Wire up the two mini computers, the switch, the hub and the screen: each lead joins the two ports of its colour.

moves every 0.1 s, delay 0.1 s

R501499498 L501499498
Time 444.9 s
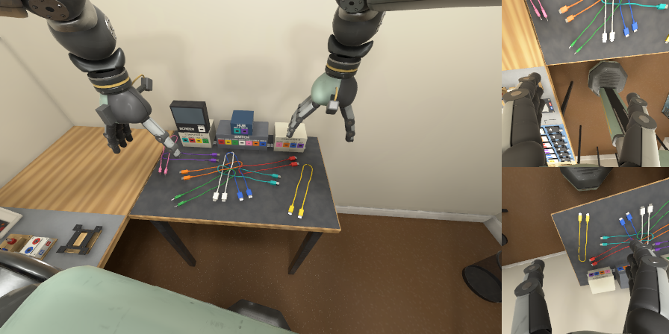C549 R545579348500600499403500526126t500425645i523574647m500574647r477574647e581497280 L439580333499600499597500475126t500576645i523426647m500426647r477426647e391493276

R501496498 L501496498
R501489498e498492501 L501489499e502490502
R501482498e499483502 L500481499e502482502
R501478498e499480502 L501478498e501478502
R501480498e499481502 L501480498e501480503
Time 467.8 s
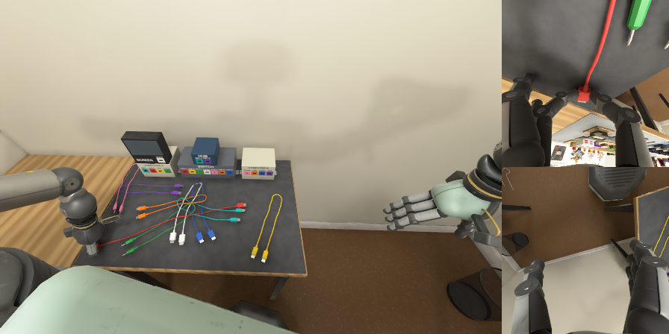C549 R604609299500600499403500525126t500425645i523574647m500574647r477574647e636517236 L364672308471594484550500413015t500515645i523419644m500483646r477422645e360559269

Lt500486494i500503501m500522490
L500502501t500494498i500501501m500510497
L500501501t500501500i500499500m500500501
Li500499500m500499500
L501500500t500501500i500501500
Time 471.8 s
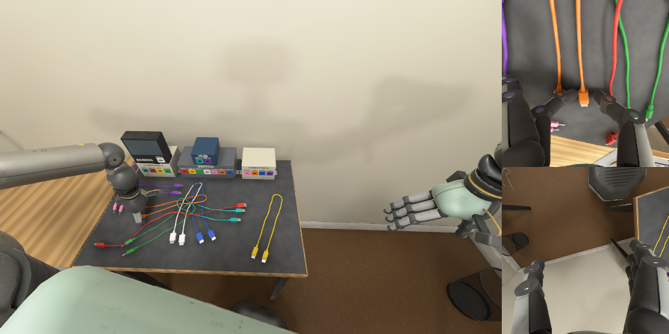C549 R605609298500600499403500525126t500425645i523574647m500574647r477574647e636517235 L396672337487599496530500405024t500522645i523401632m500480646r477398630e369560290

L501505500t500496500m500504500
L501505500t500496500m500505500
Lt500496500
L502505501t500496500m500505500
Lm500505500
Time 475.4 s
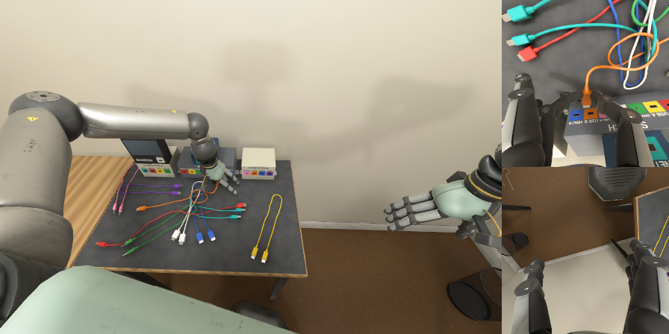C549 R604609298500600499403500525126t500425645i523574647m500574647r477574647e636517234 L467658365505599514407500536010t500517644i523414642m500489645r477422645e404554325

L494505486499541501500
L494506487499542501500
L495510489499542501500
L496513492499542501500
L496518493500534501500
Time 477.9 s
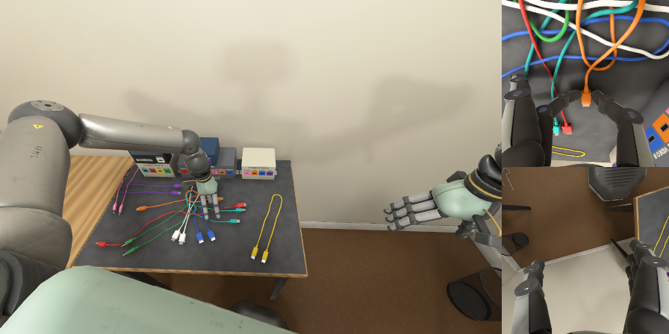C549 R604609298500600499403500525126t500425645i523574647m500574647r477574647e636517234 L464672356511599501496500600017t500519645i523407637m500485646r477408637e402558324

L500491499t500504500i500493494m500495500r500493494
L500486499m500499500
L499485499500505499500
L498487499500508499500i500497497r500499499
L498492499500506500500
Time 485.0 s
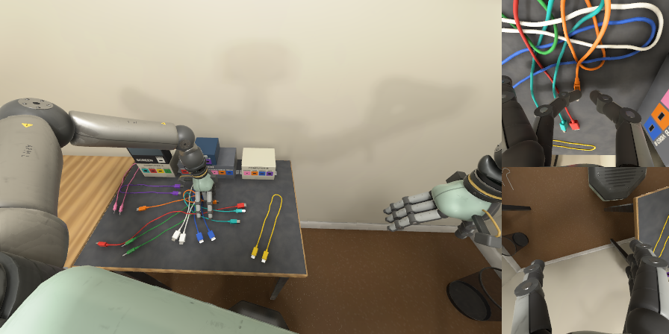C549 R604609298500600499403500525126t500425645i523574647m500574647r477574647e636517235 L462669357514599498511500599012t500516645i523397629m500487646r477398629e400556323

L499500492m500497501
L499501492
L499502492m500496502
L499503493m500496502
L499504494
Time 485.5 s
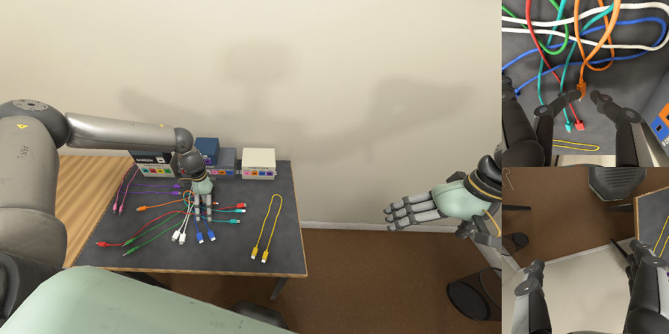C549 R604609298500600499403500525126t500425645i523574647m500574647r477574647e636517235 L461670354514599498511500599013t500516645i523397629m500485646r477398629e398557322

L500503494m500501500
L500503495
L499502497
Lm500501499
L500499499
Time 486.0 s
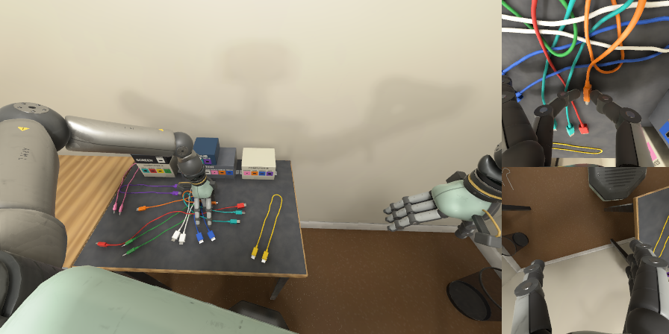C549 R604609298500600499403500525126t500425645i523574647m500574647r477574647e636517235 L461672351514599498511500599014t500516645i523397629m500485647r477398629e398558321

hold
hold
hold
hold
hold
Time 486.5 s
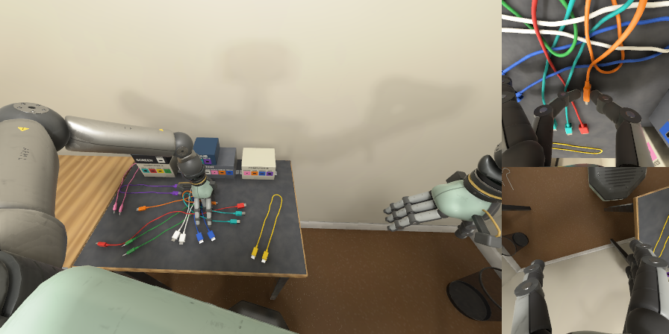C549 R604609298500600499403500525126t500425645i523574647m500574647r477574647e636517235 L461672351514599498511500599013t500516645i523397629m500486646r477398629e398558321

hold
L499500499501499501500
L498502500505495503500t500496500m500503500
L497504501507492505500t500495500m500504500
L498502500505494503500t500495500m500504500
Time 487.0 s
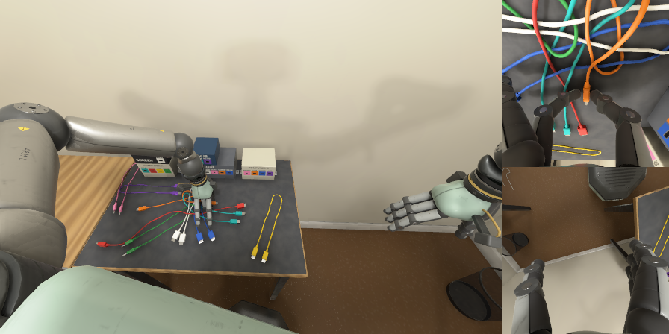C549 R604609298500600499403500525126t500425645i523574647m500574647r477574647e636517235 L461672351512599502508497600012t500516645i523397629m500486646r477398629e398558321

L499500499502497501500t500495500m500505500
L499499499t500496498i500502501m500508497r500501501
L498496499t500491495i500506505m500516492r500505504
L492485502500499500500t500486493i500506505m500522488r500506505
L485474506499495500500i500506505r500506505
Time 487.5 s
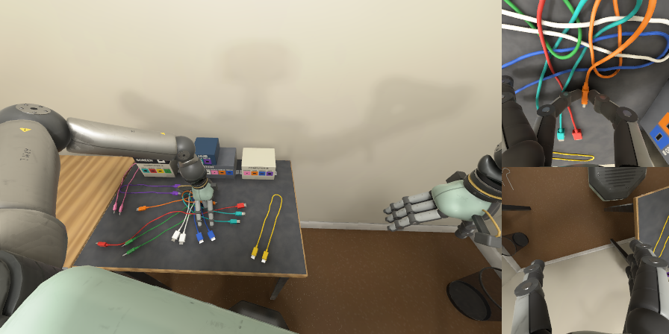C549 R604609298500600499403500525126t500425645i523574647m500574647r477574647e636517235 L460672352509599507502493600006t500512645i523400631m500489646r477399631e397558321

L477474509495481499500t500486494i500506505r500506505e487487491
L470481511492466498500i500507505r500506505e487491491
L467489508491460497500i500507504r500507505
L468495503491459496500i500507504m500521490
L470499497492460495500i500507504
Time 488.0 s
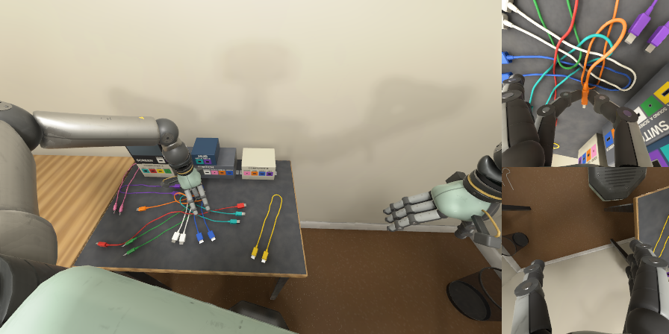C549 R604610298500600499403500525126t500425645i523574647m500574647r477574647e636517235 L447662357509600501459503591004t500511644i523409638m500490646r477408638e389554315

L472501494494460494500i500507504r500503502
L473502491495459492500i500507504r500503502
L475502490496460491500i500507503
L475503490497459491500
L475503490498459490500
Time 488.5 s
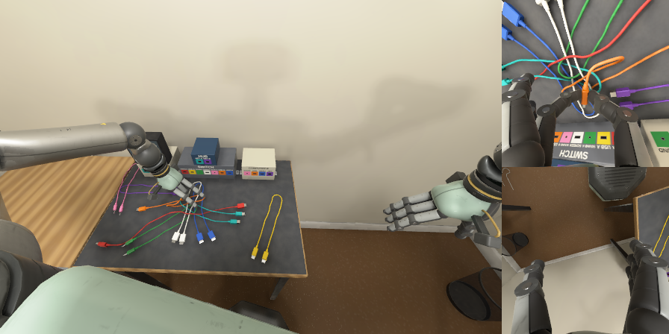C549 R604609298500600499403500525126t500425645i523574647m500574647r477574647e637517235 L432663354523597501409521535004t500511644i523419644m500489646r477413642e375558300

L476503489500459490500
L477502489501460490500
L477502488503459490500
L478501487504459491500e485499455
L478501486506460492500e489500457
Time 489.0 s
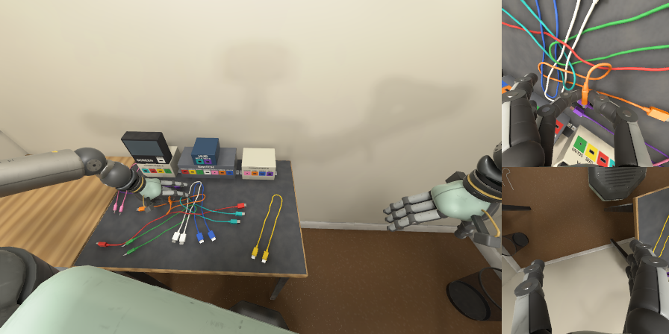C549 R605609298500600499403500525126t500425645i523574647m500574647r477574647e637517235 L419664349531592523416538462004t500511644i523422645m500489646r477414642e363559276

L477501486507459493500e492500459
L478500485508459494500e495499466
L478501485508459495500e497497477
L477501483509459497500e498494489
L476500483509460499500e499493503
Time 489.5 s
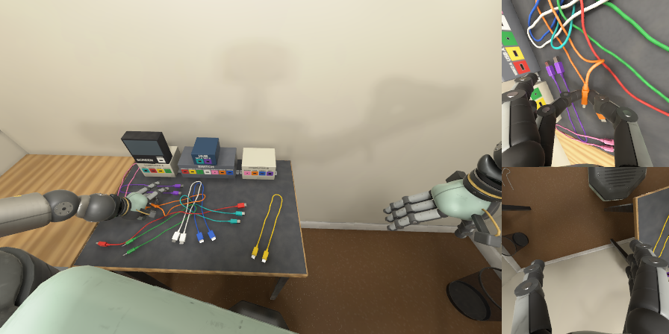C549 R605609299500600499403500525126t500425645i523574647m500574647r477574647e637517235 L406665343511584553471554421004t500511644i523422645m500489646r477414642e359558257

L472500482510460500500e500495513
L469502481509462501500e501499519
L470508481506475502500e502500517
L474514485503489502500e503500513
L484513491
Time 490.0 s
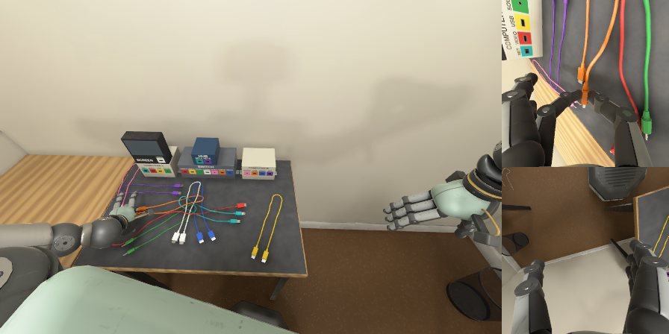C549 R605609299500600499403500525126t500425645i523574647m500574647r477574647e636517235 L390667334472575560524566429004t500511644i523422645m500489646r477414642e359555261

L495506497
L500502499
hold
hold
hold
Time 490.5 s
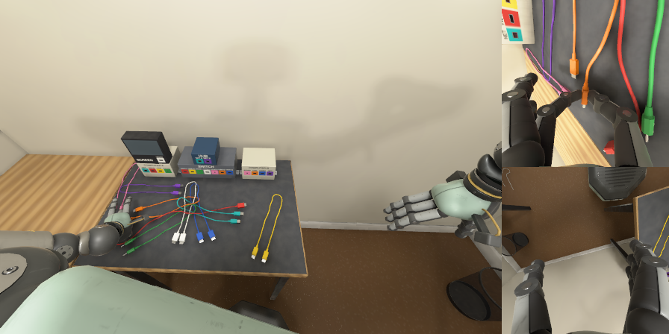C549 R605609298500600499403500525126t500425645i523574647m500574647r477574647e636517235 L386670332470574560525567430004t500511644i523422645m500489646r477414642e360556264

L500499500t500490496m500517493
L500498501t500497499m500506498
L500497501t500501500m500499500
L500497501
L499497501t500501500
L499497500m500500499
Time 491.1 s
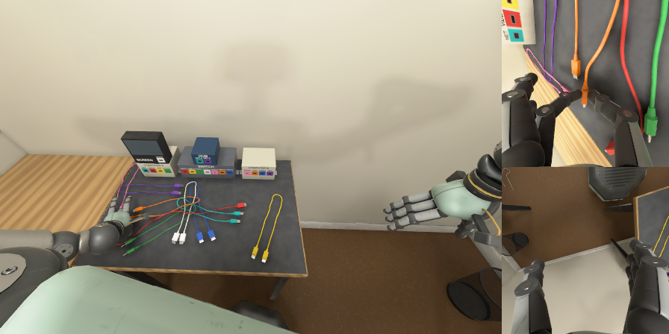C549 R605609298500600499403500525126t500425645i523574647m500574647r477574647e636517235 L386670332470574560525567430008t500513645i523422645m500487647r477414642e360556264

L501496496t500503500i500497499m500497500r500498499
L503495493499500500500t500508500i500490495m500493500r500493495
L503497495494501498500t500511500i500486493m500491500r500492495
Re500500501 L503498499489503497500t500507500i500486492m500494500e499492495
L501498501487503497500i500488492r500489492
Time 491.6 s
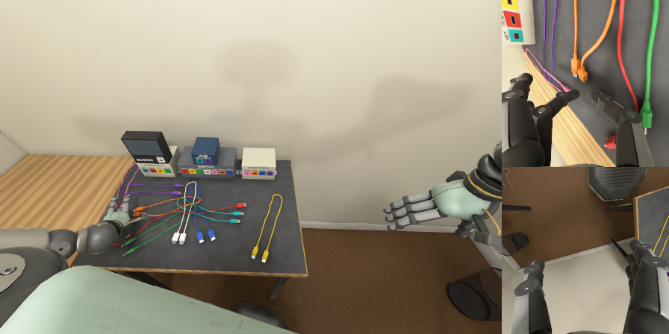C549 R605609298500600499403500525126t500425645i523574647m500574647r477574647e636517235 L386668331471577557525564427020t500519645i523414641m500482646r477410639e359554261

L500499501486503497500i500489492r500491493
L500498503483503497500i500492493r500494495e502501515
L500498503477504496500r500496496
L500498503473505496500
L500498505471506495500i500496496
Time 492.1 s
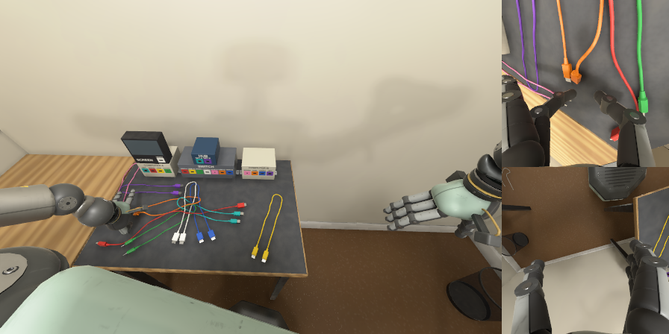C549 R605609299500600499403500525126t500425645i523574647m500574647r477574647e637517235 L386668332479592533522537410026t500523645i523400632m500479647r477400631e360553266

L501498505471505495500i500496496
L502498503482503497500i500496496
hold
hold
hold
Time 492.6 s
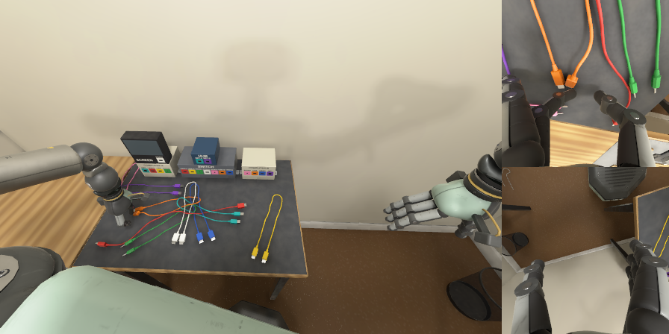C549 R605609298500600499403500525126t500425645i523574647m500574647r477574647e637517234 L386668333486599498517500402026t500523645i523402633m500479647r477398629e364559279

L500499498i500494494
L500499500500501498500t500499500i500495496m500502500
L501499503500507492500t500496499i500496496m500506499r500501501
L501498506501512486500t500499500i500497497m500501500r500499500
L500497507502514483500t500495499i500499499m500506498r500501501
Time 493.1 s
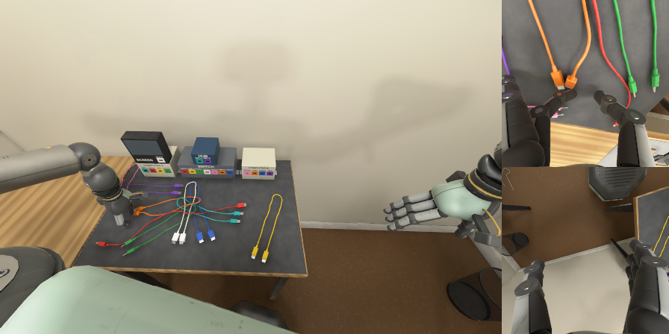C549 R605609298500600499403500525126t500425645i523574647m500574647r477574647e636517235 L387667334491600498513499401024t500522645i523399631m500481646r477398629e364559278

L501497506502515482500t500501500i500498499m500498500r500499500
L501498506502515482500t500501500
L502499507502514482500m500497501
L502499508501514483500
L501499507501513485500
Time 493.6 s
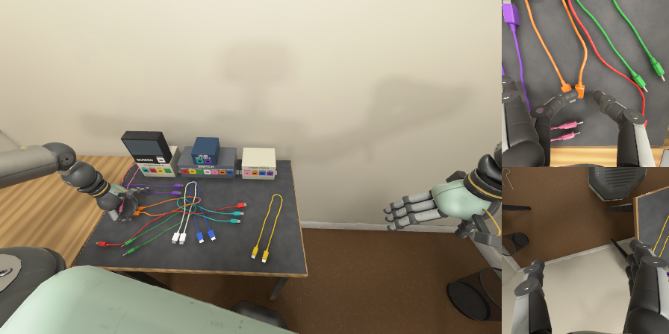C549 R605609298500600499403500525126t500425645i523574647m500574647r477574647e637517235 L388667338524597499486503401022t500521645i523398630m500481646r477398630e363557275

L501504503501508491500i500498498
L501509499r500498498
L500509498
L500506498
hold
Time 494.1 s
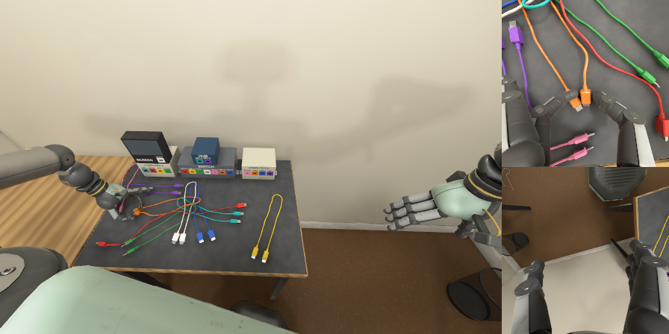C549 R605609298500600499403500525126t500425645i523574647m500574647r477574647e637517235 L389670340538592496474506404023t500521645i523399631m500481646r477399631e365561279

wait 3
L501499499
hold
L501498499
hold
hold
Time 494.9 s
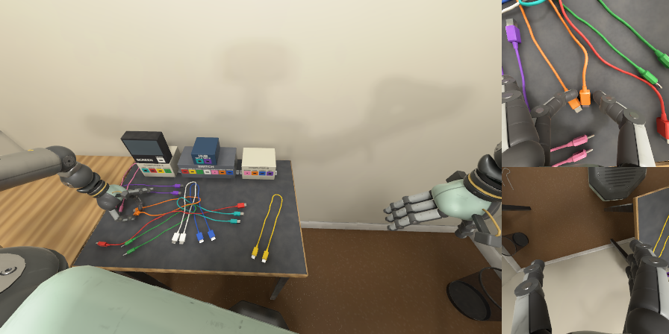C549 R605609298500600499403500525126t500425645i523574647m500574647r477574647e637517235 L389670340538592496475506404023t500521645i523399631m500481646r477399631e365561280

Li500498498r500498498
L501500499t500497500m500503500
Lt500496500m500504500
L501500499t500496500i500498498m500504500r500498498
Lt500496500m500504500
Lt500496500m500504500
L500498499t500496500m500505500
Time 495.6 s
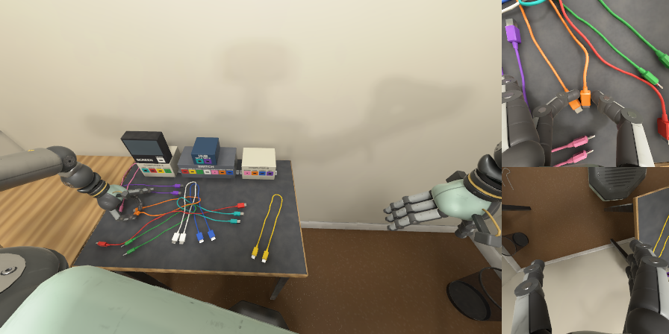C549 R605609298500600499403500525126t500425645i523574647m500574647r477574647e637517235 L389671340538592496475506403016t500517645i523400631m500484646r477400631e365561280

L501491499t500498499i500498498m500505498r500498498
L501485499t500492497i500501500m500514494r500501500
L501489499t500487494i500504503m500522489r500503503
Lt500485493i500506504m500522489r500505504
Lt500484493i500505504m500522489r500505504
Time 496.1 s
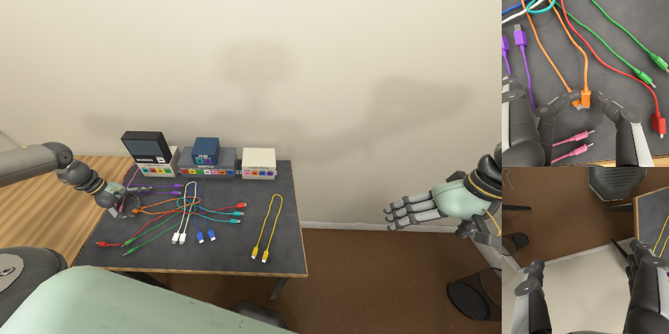C549 R605609298500600499403500525126t500425645i523574647m500574647r477574647e637517235 L389667340538593496475506403011t500516645i523404635m500487646r477403634e364560278

L500499499i500503502r500506504
Lt500485494
L501496499t500484493i500501500m500524488r500504502
L505483500500501500500t500483493i500503502m500526487r500505503
L512469503500504501500t500483492i500505503r500506504
